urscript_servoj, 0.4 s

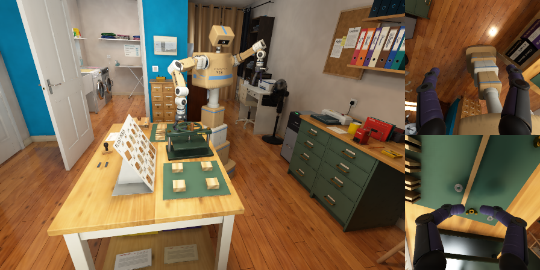R joints 80 82 -127 77 -42 8 19, 216 -631 856, 1 0 -100, 35 94 0, 25, tips 0 -21 130, 0 20 131. L joints 124 10 -105 90 -81 33 -102, 389 128 1183, 0 0 -100, 0 -100 0, 126, tips 0 75 146, 0 -74 147. Torso joints 618. Base. Camera 1272 -1540 1464, -61 67 -41, 72 69 5
servoj([1.3884, 1.4382, -2.2185, 1.3415, -0.7365, 0.1441, 0.3307]) # right
rq_move(204) # right
set_thumb([0.000, -0.021, 0.130]) # right
set_index([0.000, 0.020, 0.131]) # right
servoj([2.1638, 0.1808, -1.8367, 1.5727, -1.4224, 0.5765, -1.7842]) # left
rq_move(0) # left
set_thumb([0.000, 0.075, 0.146]) # left
set_index([0.000, -0.074, 0.147]) # left
set_torso([0.618])
set_base([0.000, 0.000, 0.0000])

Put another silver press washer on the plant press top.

servoj([1.3134, 1.1690, -2.1870, 1.1344, -0.7248, 0.2287, 0.3617]) # right
servoj([2.1647, 0.1812, -1.8344, 1.5763, -1.4232, 0.5767, -1.7811]) # left
set_base([0.000, 0.000, 0.0001])
